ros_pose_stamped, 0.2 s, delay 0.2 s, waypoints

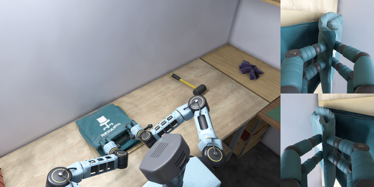R 548 -107 1003, 89 3 -46, -46 -2 -89, 3, tips 18 -14 130, 19 5 126, -19 6 127, -19 -12 131. L 539 70 1002, 89 4 -46, 46 2 89, 4, tips 18 14 130, 19 -6 127, -19 -7 127, -19 11 130. Base. Camera -150 228 2049, 61 -37 -71, -56 -83 -5
right_pose: {position: {x: 0.5481, y: -0.1066, z: 1.0031}, orientation: {x: -0.617, y: 0.592, z: -0.362, w: 0.372}}
right_gripper: {position: 0.0026}
right_thumb: {thumb_x: 0.0185, thumb_y: -0.0137, thumb_z: 0.1301}
right_index: {index_x: 0.0186, index_y: 0.0051, index_z: 0.1261}
right_middle: {middle_x: -0.0186, middle_y: 0.0062, middle_z: 0.1271}
right_ring: {ring_x: -0.0186, ring_y: -0.0123, ring_z: 0.1310}
left_pose: {position: {x: 0.5388, y: 0.0702, z: 1.0016}, orientation: {x: 0.590, y: 0.618, z: 0.377, w: 0.358}}
left_gripper: {position: 0.0035}
left_thumb: {thumb_x: 0.0182, thumb_y: 0.0142, thumb_z: 0.1302}
left_index: {index_x: 0.0186, index_y: -0.0055, index_z: 0.1266}
left_middle: {middle_x: -0.0186, middle_y: -0.0066, middle_z: 0.1272}
left_ring: {ring_x: -0.0186, ring_y: 0.0111, ring_z: 0.1303}
base: {forward: 0.0000, left: 0.0000, turn_left: 0.000}

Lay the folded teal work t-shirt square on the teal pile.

right_pose: {position: {x: 0.5231, y: -0.1079, z: 0.9781}, orientation: {x: -0.614, y: 0.589, z: -0.367, w: 0.377}}
right_gripper: {position: 0.0000}
right_thumb: {thumb_x: 0.0184, thumb_y: 0.0090, thumb_z: 0.1182}
right_index: {index_x: 0.0186, index_y: -0.0168, index_z: 0.1128}
right_middle: {middle_x: -0.0186, middle_y: -0.0177, middle_z: 0.1126}
right_ring: {ring_x: -0.0186, ring_y: 0.0209, ring_z: 0.1089}
left_pose: {position: {x: 0.5179, y: 0.0662, z: 0.9766}, orientation: {x: 0.589, y: 0.617, z: 0.380, w: 0.358}}
left_gripper: {position: 0.0000}
left_thumb: {thumb_x: 0.0185, thumb_y: -0.0079, thumb_z: 0.1189}
left_index: {index_x: 0.0186, index_y: 0.0179, index_z: 0.1121}
left_middle: {middle_x: -0.0186, middle_y: 0.0174, middle_z: 0.1123}
left_ring: {ring_x: -0.0186, ring_y: -0.0205, ring_z: 0.1099}
base: {forward: 0.0000, left: 0.0005, turn_left: 0.000}
